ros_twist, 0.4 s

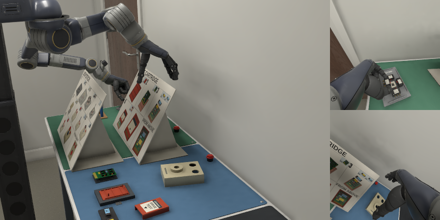R 392 -330 322, 0 0 -100, 100 0 0, 96, tips 15 -12 123, 21 106 124, 4 106 125, -13 107 122, -28 104 102. L 453 316 59, 14 -55 -82, -97 -23 -1, 13, tips 15 -26 124, 15 -65 126, 6 -44 67, -10 -42 59, -22 -41 54. Base. Camera -41 -1546 666, 33 88 -34, 93 -37 -4

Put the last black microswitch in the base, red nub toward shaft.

right_twist: {linear: {x: 0.000, y: 0.000, z: 0.000}, angular: {x: 0.00, y: 0.00, z: 0.00}}
right_gripper: {position: 0.096}
right_thumb: {thumb_x: 0.000, thumb_y: 0.000, thumb_z: 0.000}
right_index: {index_x: 0.000, index_y: 0.000, index_z: 0.000}
right_middle: {middle_x: 0.000, middle_y: 0.000, middle_z: 0.000}
right_ring: {ring_x: 0.000, ring_y: 0.000, ring_z: 0.000}
right_little: {little_x: 0.000, little_y: 0.000, little_z: 0.000}
left_twist: {linear: {x: -0.006, y: 0.013, z: -0.025}, angular: {x: 0.00, y: 0.02, z: -0.02}}
left_gripper: {position: 0.000}
left_thumb: {thumb_x: 0.000, thumb_y: 0.000, thumb_z: 0.000}
left_index: {index_x: 0.000, index_y: 0.000, index_z: 0.000}
left_middle: {middle_x: 0.000, middle_y: 0.000, middle_z: 0.000}
left_ring: {ring_x: 0.000, ring_y: 0.000, ring_z: 0.003}
left_little: {little_x: 0.000, little_y: 0.000, little_z: 0.000}
cmd_vel: {linear: {x: 0.000, y: 0.000}, angular: {z: 0.000}}
